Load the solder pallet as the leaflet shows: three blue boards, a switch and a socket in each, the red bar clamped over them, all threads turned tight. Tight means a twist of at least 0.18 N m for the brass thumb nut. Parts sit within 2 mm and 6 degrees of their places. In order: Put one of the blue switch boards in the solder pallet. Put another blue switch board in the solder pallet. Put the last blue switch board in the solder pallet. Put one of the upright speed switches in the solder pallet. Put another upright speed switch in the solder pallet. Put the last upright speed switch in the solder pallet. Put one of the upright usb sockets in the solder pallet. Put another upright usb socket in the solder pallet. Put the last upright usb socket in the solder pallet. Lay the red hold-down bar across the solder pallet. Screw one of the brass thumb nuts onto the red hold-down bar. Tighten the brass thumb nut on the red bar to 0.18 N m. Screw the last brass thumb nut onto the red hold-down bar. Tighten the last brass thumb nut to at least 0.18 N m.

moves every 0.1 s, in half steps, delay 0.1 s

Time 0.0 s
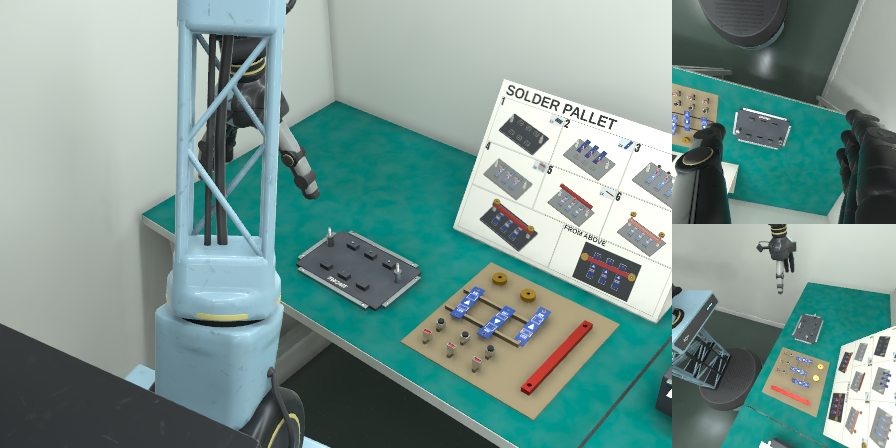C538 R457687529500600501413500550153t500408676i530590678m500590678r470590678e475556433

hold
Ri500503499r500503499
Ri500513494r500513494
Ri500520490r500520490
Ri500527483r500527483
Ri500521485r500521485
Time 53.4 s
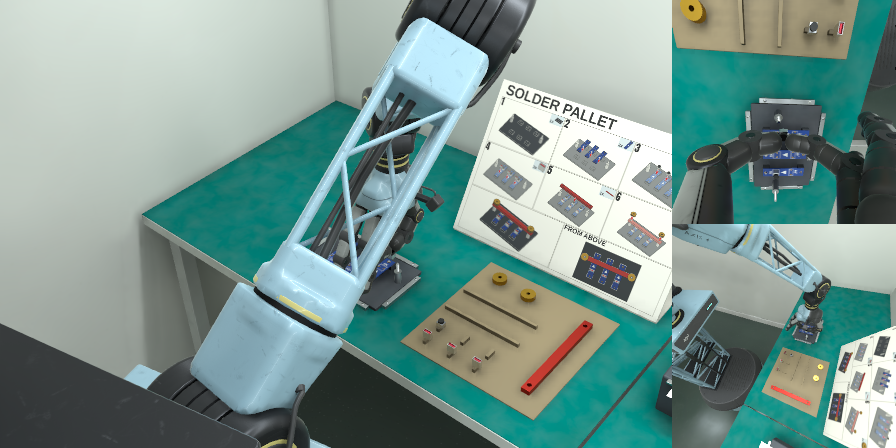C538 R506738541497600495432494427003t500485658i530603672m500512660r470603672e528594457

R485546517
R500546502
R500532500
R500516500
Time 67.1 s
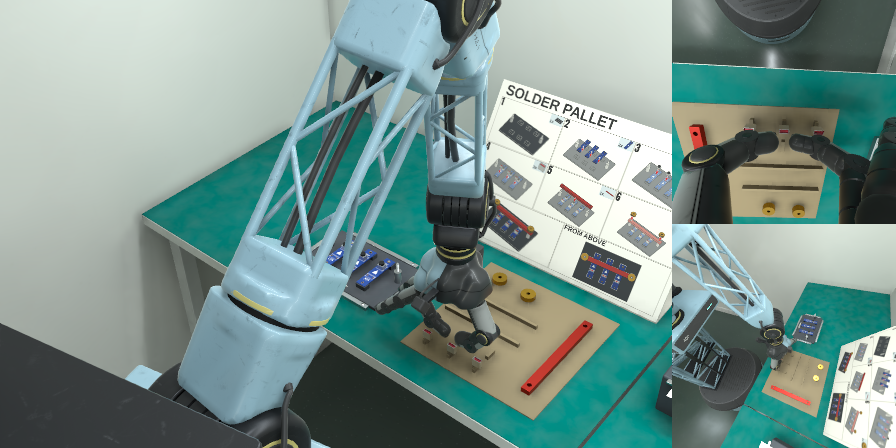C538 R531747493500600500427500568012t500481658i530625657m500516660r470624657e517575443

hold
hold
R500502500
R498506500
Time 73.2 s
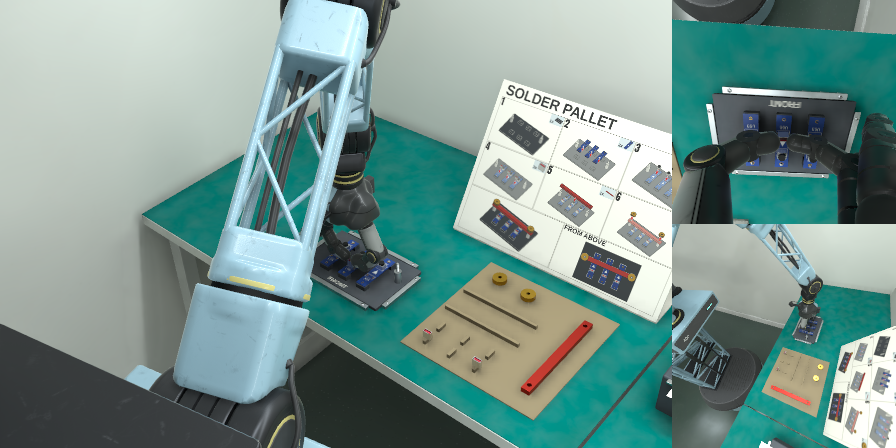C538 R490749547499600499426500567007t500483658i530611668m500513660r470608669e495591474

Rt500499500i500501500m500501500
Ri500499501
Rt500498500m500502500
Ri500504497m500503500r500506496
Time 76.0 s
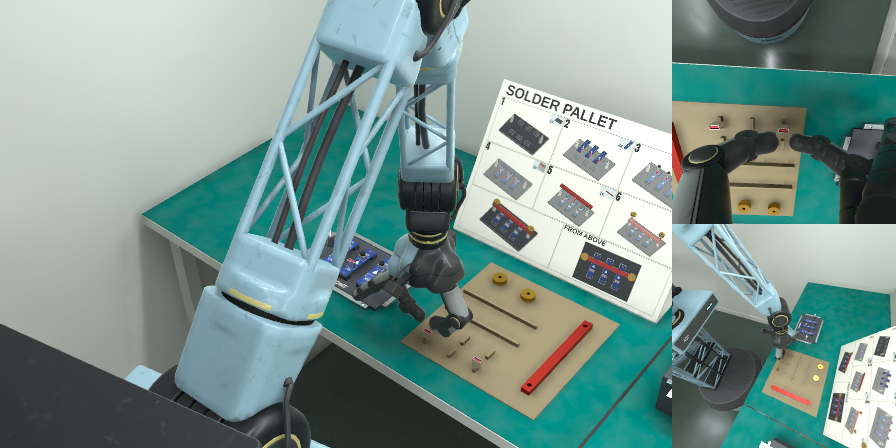C538 R521747502500600500426500568013t500481658i530625657m500517660r470623658e511576448

R500502500
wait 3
R500504500
R500508498502502500500
R500512498
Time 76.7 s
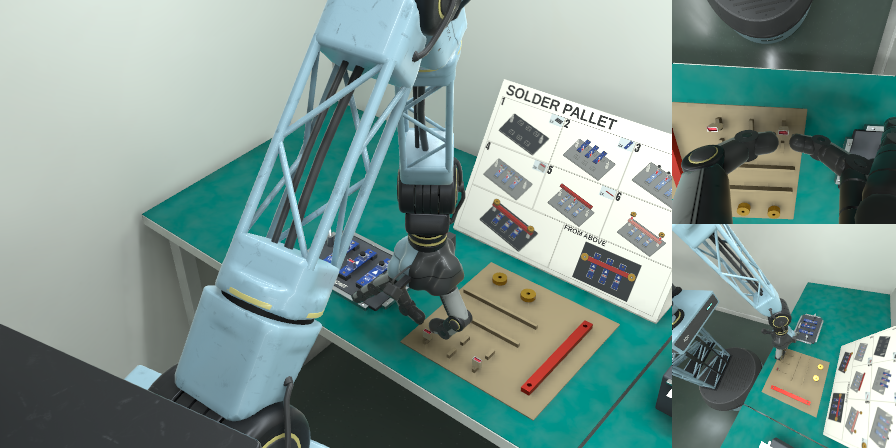C538 R521748502500600500426500568013t500481658i530625657m500517660r470623658e511576449

R502512500
R500512502
R500512500
R500508498
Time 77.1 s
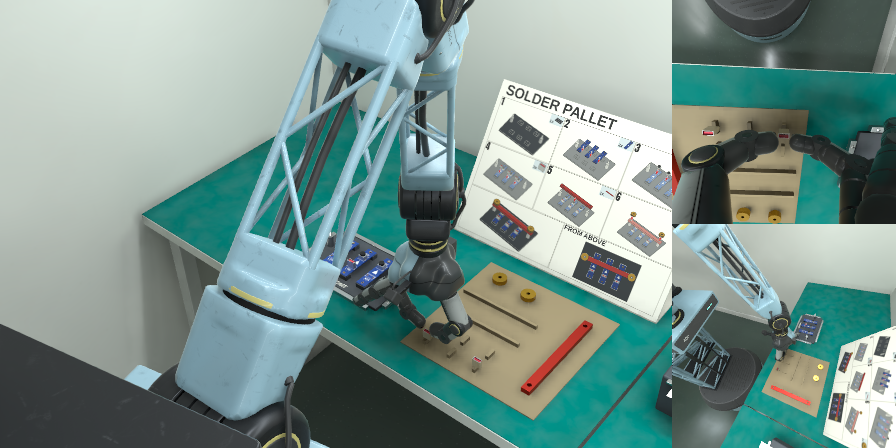C538 R521750502500600500427500568013t500481658i530625657m500517660r470623658e512578451

R500504498
R500502500
hold
hold
Rt500502500m500498500
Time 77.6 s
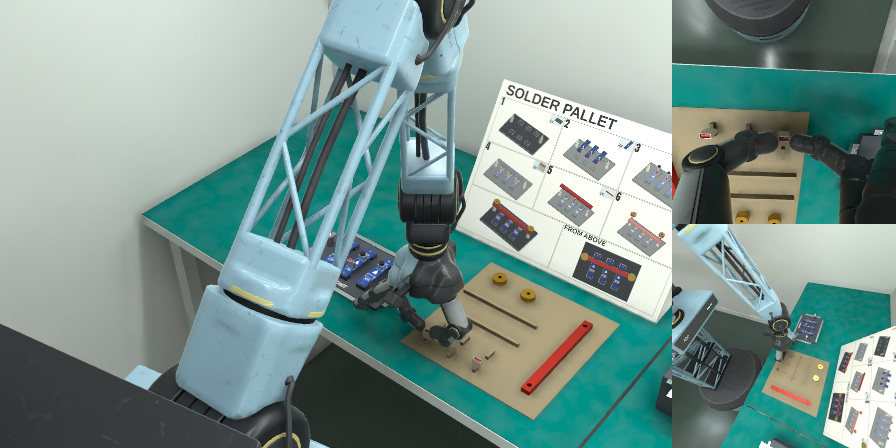C538 R522751502500600500427500568013t500481658i530625657m500517660r470623658e512579451

Rt500505500m500495500
Rm500495500
Rt500505500m500495500
Rt500500499i500499501m500497499r500501499
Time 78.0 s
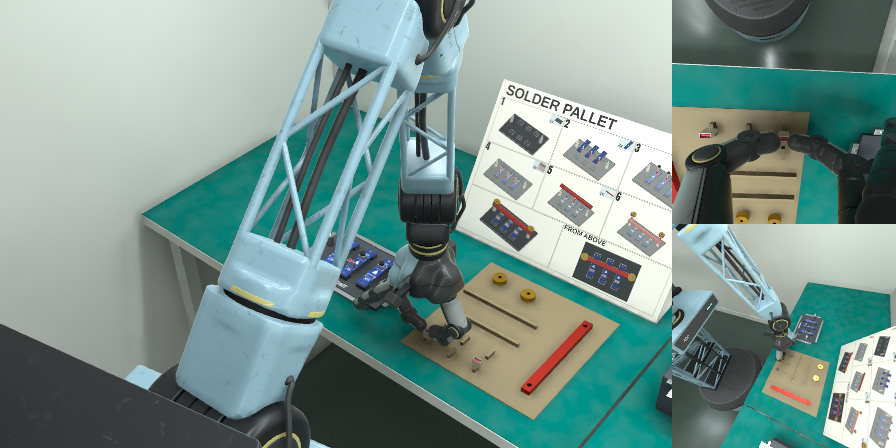C538 R522751502500600501427500568007t500484659i530625657m500514661r470623658e512579451

Rt500502497i500494505m500494496r500498502
Ri500493506r500494505
Rt500504498i500492506m500494497r500492506
Ri500492506r500493506
Ri500492506r500496503
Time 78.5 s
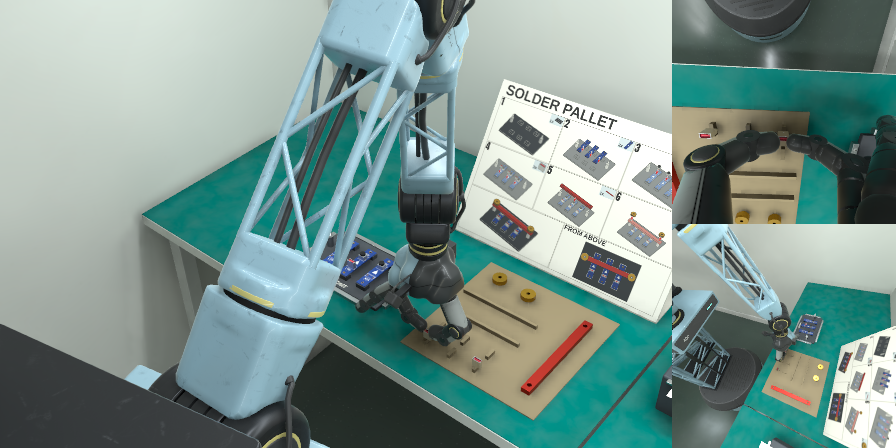C538 R522751502500600501427500568007t500483658i530618662m500513660r470616665e512579451

Ri500492505
Ri500492505r500499500
R500500500i500492505r500499501
R500496500i500492504r500497502
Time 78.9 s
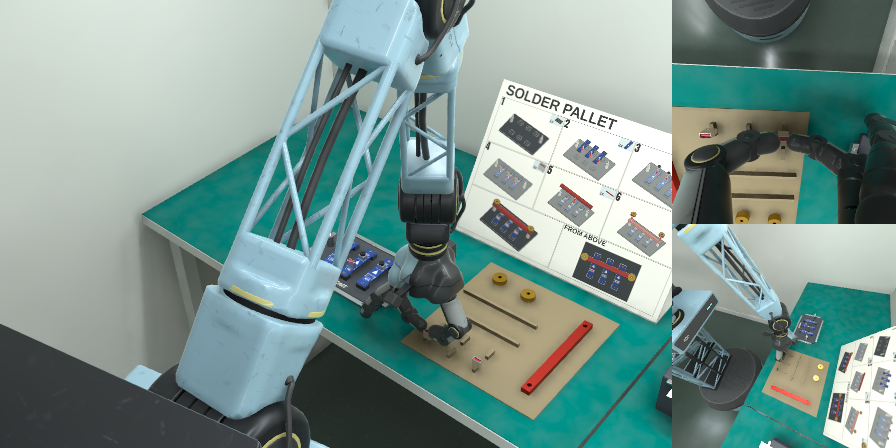C538 R522751502500600501427500568007t500483658i530608669m500513660r470611668e512579451

R500490500r500496503
R500480500r500498501
R493462508
R484440523
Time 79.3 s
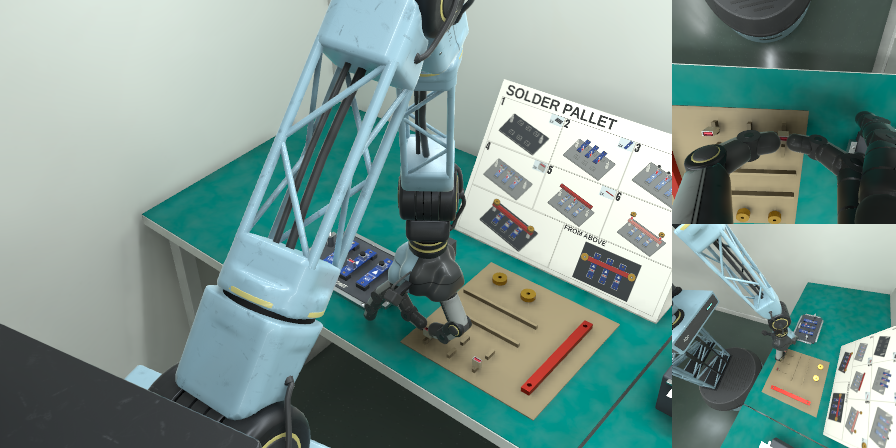C538 R522749502500600501427500568007t500483658i530600673m500513660r470608670e512577450

R466434547r500498501
R444452576r500496502
R426476597
R417492608r500496502
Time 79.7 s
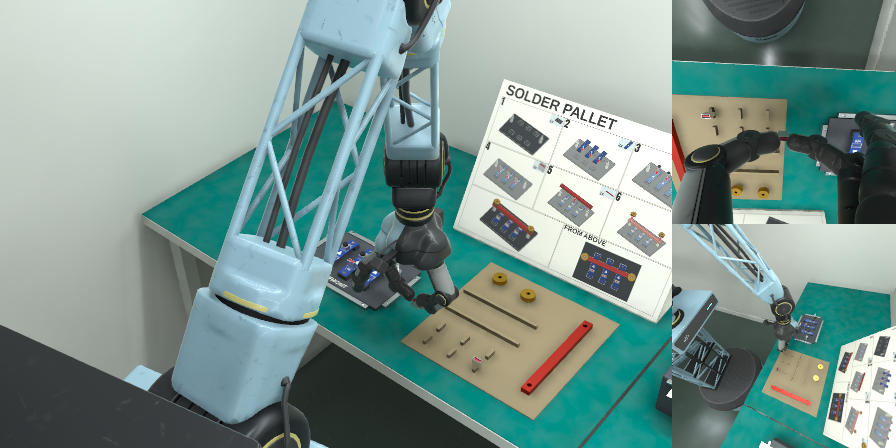C538 R515738510500600501427499568007t500483659i530600673m500513660r470606671e506572447

R417498608r500496502
R419502610
R419504610
R417504610
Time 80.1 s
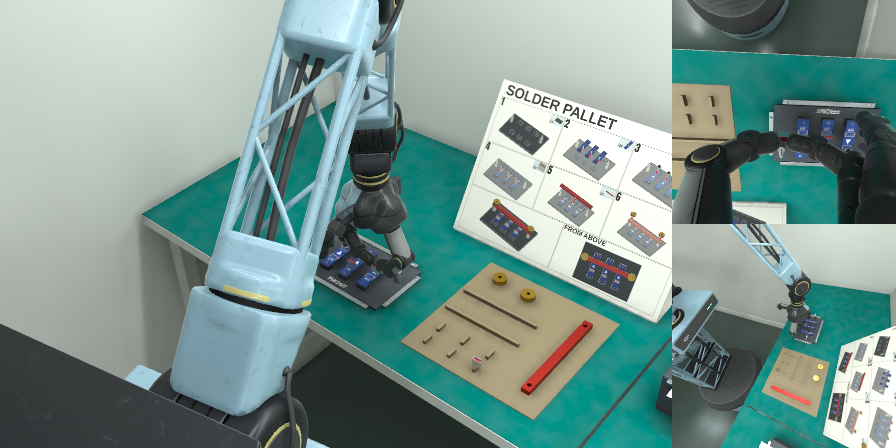C538 R499737532500600500427500568007t500483659i530600673m500513660r470602673e498578459

R424514598
R440536580
R460548551
R482544525
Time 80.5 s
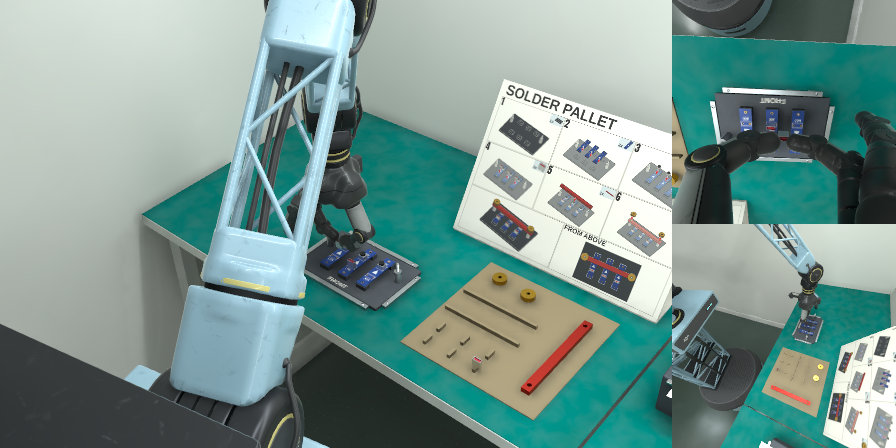C538 R484740551500600500427500568007t500483659i530600673m500513660r470601673e490588472

R495528508
hold
hold
hold
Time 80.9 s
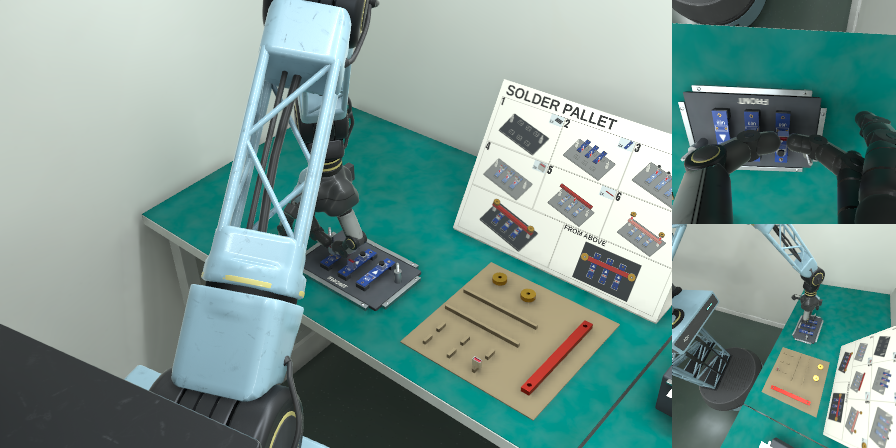C538 R481747555500600500427500568007t500483659i530600673m500513660r470601673e489593477

hold
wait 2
R502502498
R502506500498500500500
R504508500
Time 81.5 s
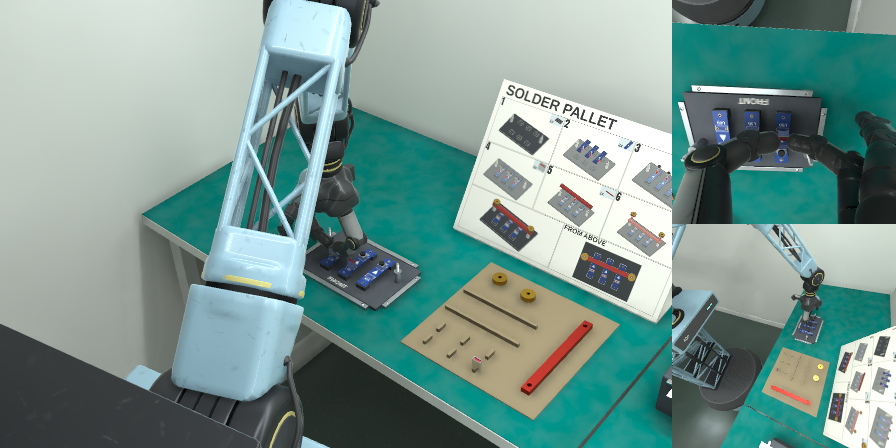C538 R481747555500600501427499568007t500483659i530600673m500513660r470601673e489593477

R502508502
R500506500
R500506500
hold
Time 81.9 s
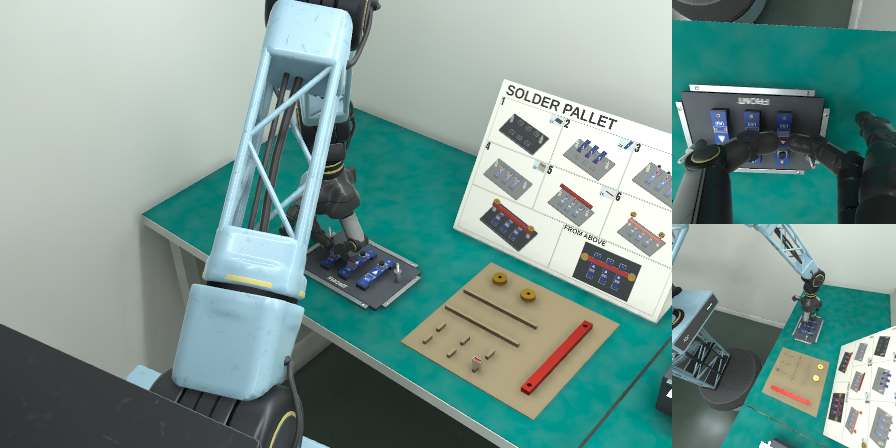C538 R482748555500600500427500568007t500483659i530600673m500513660r470601673e490594478

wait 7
Rt500503498m500496498
Rt500501500m500499500
Rt500499500m500501500
hold
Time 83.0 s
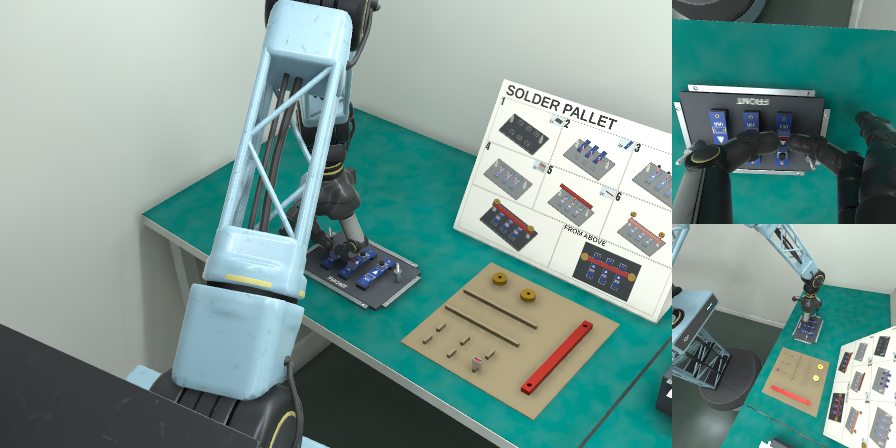C538 R482749555500600500427500568007t500483658i530600673m500513660r470601673e490594478

R500500498t500498500m500502500
Rt500498500
Rt500498500m500502500
Ri500510494m500502500r500510494
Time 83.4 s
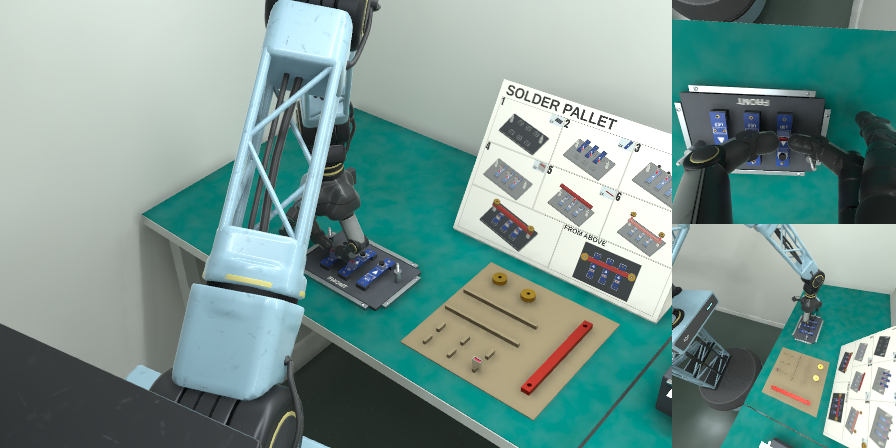C538 R482749555500600500427500568011t500481659i530600673m500515661r470601673e490594478

Ri500514491r500516490
Ri500515491r500516489
Rt500500499i500511493r500513490
Ri500508494r500509493
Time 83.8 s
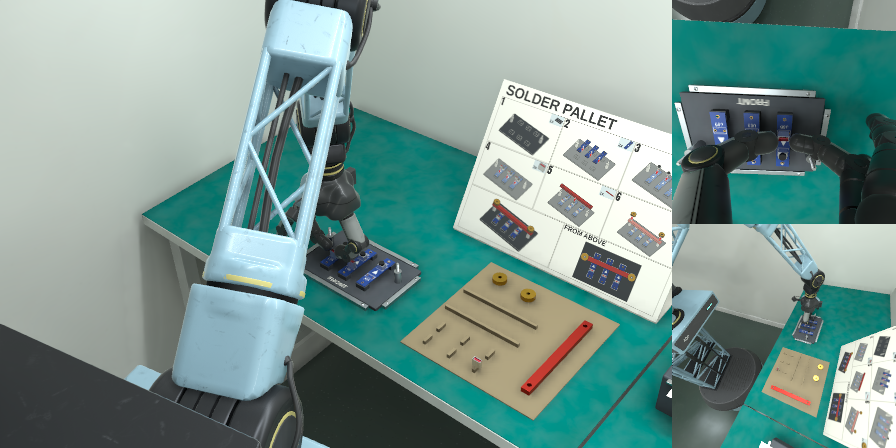C538 R482749555500600500427500568013t500481658i530615665m500517661r470616664e490594478

Ri500508494r500506495
hold
R500492500i500504497r500501499
R500482500
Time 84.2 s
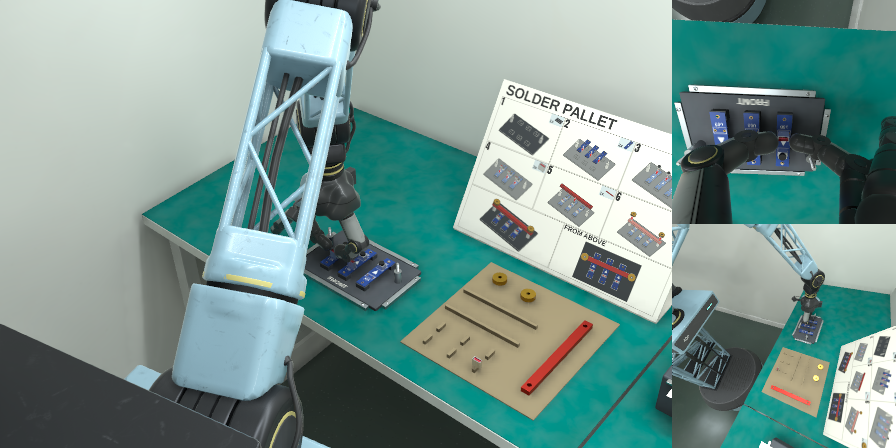C538 R482749555500600500427500568013t500481658i530624658m500517661r470624658e490594478

R507468492500510500500
R518458479500526500500
R537464457500556500500
R555478434500584500500
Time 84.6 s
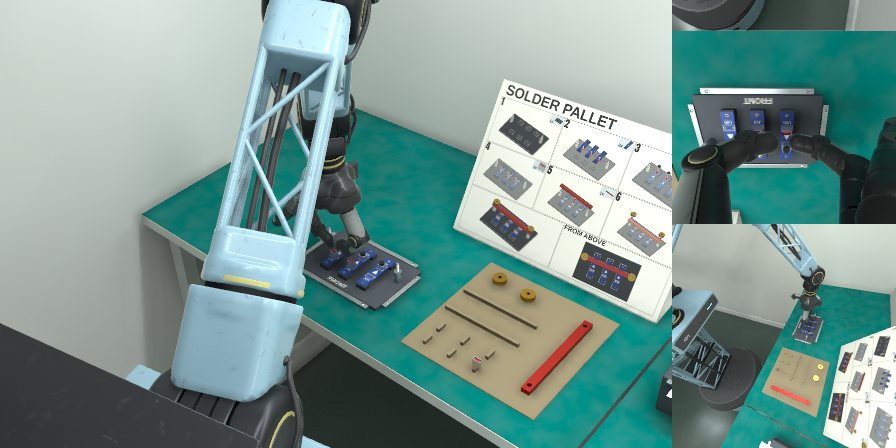C538 R483744553500600500432500574013t500481658i530625657m500517661r470625657e489590475

R569494417500604500500
R573498411500612500500
R573500407498614500500
R573500409498614500500
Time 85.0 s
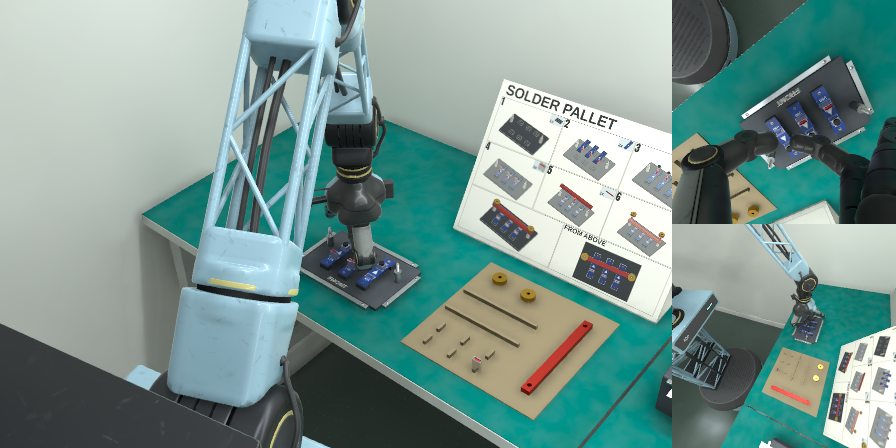C538 R496741538500600501492499600013t500481658i530625657m500517661r470625657e487581467

R575498410498614498500
R575498410498614498500
R573498409498614498500
R573500409498614500500
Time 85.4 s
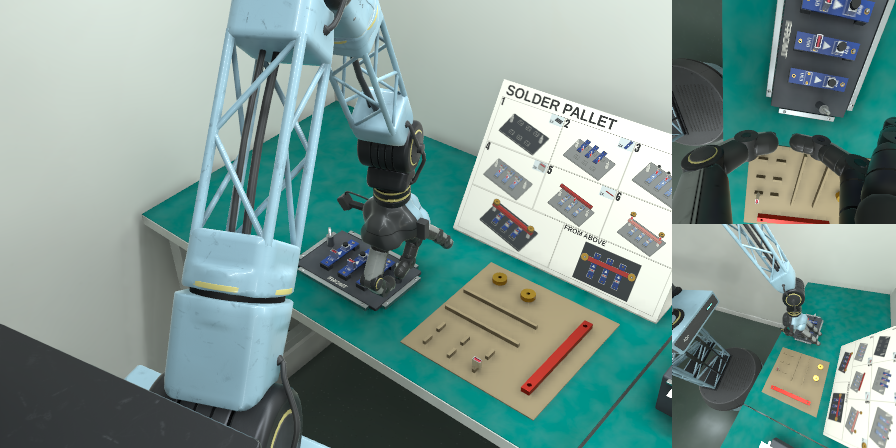C538 R510741520500600501566500575013t500481658i530625657m500517661r470625657e485575461

R573500409500614500500
R575500410500614498500
R575500410498614498500
R573500413498612500500
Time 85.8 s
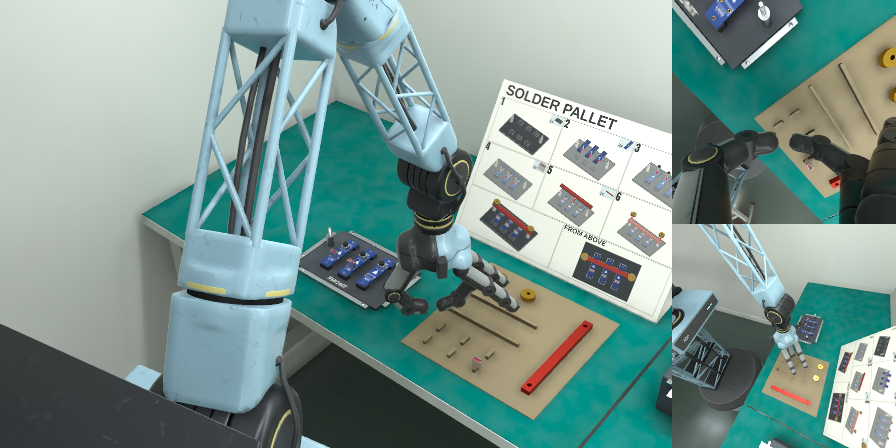C538 R527741500500600501600500494013t500481658i530625657m500517661r470625657e486572457

R564510423498598500500
R551524438498576498500
R531532460498546498500
R513530483500522498500
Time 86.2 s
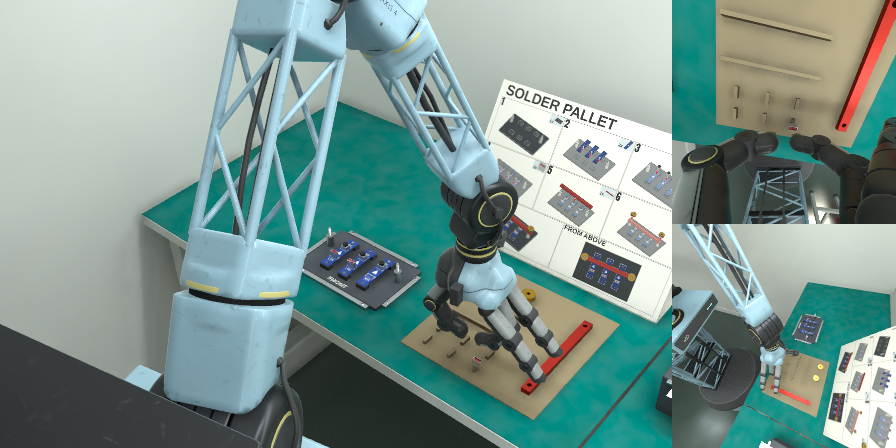C538 R538743486500600500580501439013t500481658i530625657m500517661r470625657e489574458

R504520496500506500500
hold
hold
hold
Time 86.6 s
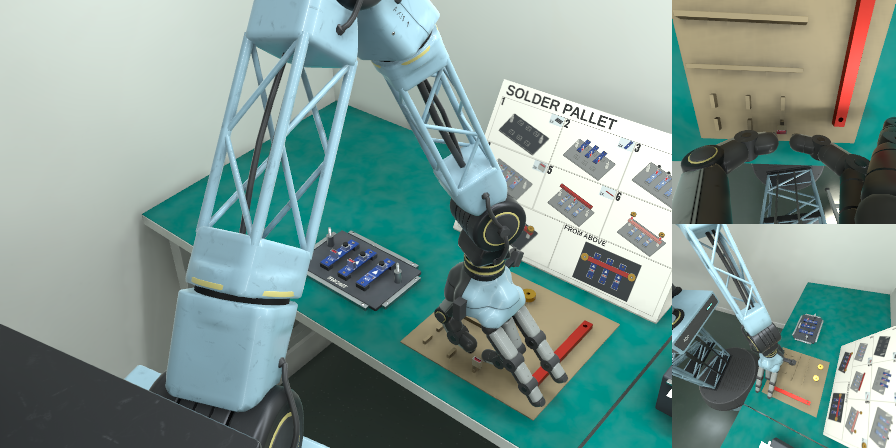C538 R540747484500600500573500432013t500481658i530625657m500517661r470625657e492576460

hold
R500502500
R498504502
R498508502500498498500
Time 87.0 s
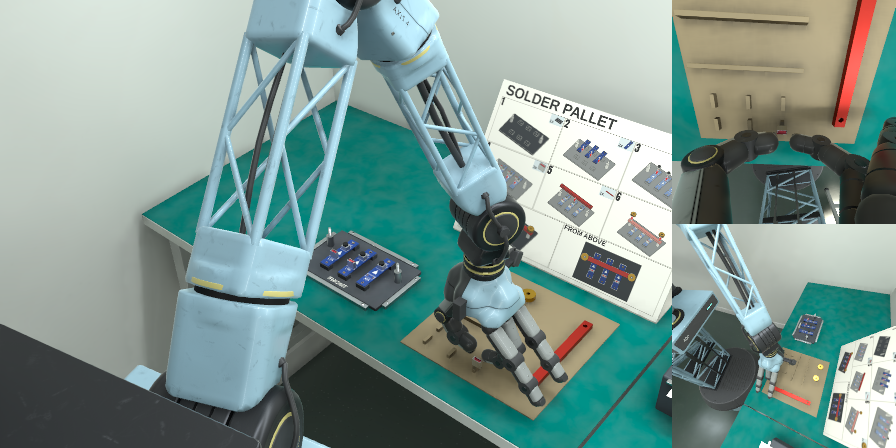C538 R540748484500600500573500432013t500481658i530625657m500517661r470625657e492577460

R498512502
R498512500
R500512500
R500512500
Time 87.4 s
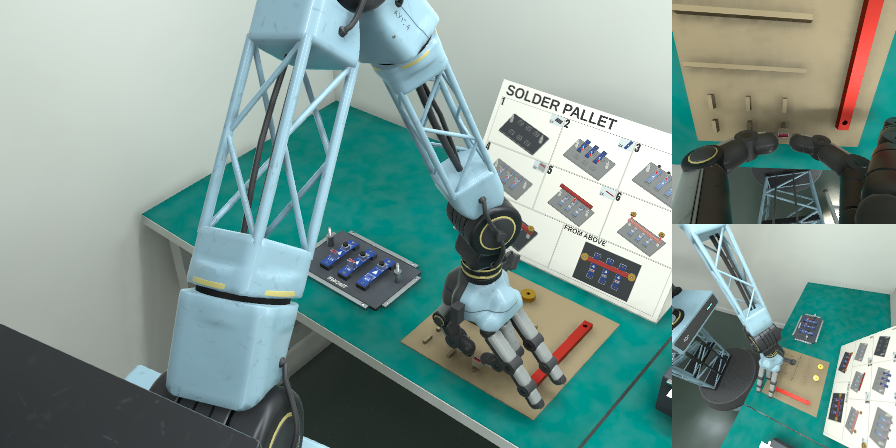C538 R540750485501600500574500433013t500481658i530625657m500517661r470625657e493578461

R500512500
hold
hold
hold
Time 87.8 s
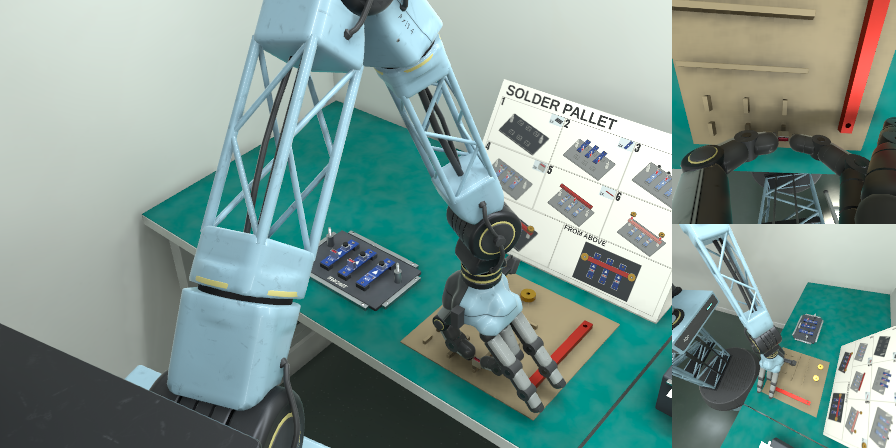C538 R540752485501600500574500433013t500481658i530625657m500517661r470625657e494579462

Rt500502500m500497499
Rt500505500m500494499
hold
Rt500504500m500495500
Rt500500499m500498499
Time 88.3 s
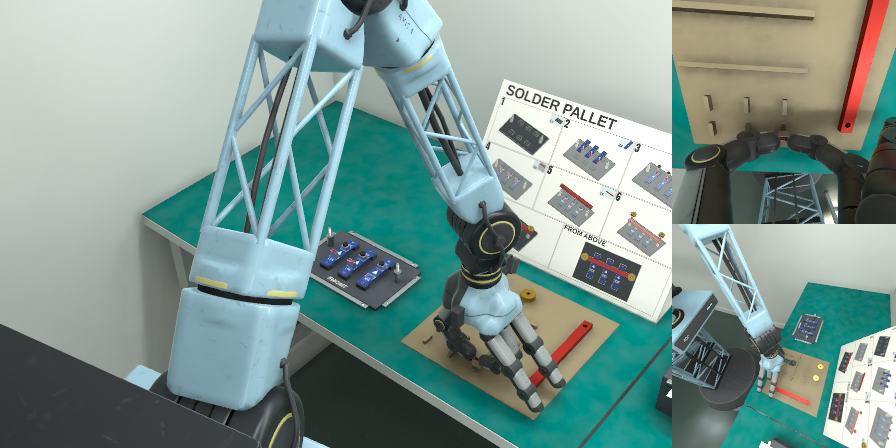C538 R540751485501600500574500433007t500483658i530625657m500514660r470625657e494579462

Rt500502498i500496503m500495497r500494505
Ri500492506r500493506
Rt500504498i500493506m500495497r500492506
Ri500492506r500492506
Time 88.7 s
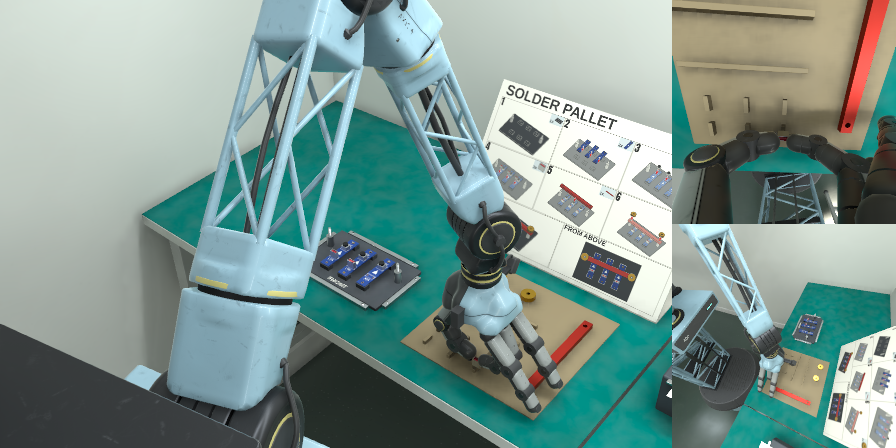C538 R540751485501600500574500433007t500483658i530619662m500513660r470619662e494579462

Ri500492506m500495498r500492506
Ri500492506r500492505
Ri500492505r500492505
R500498500r500492505
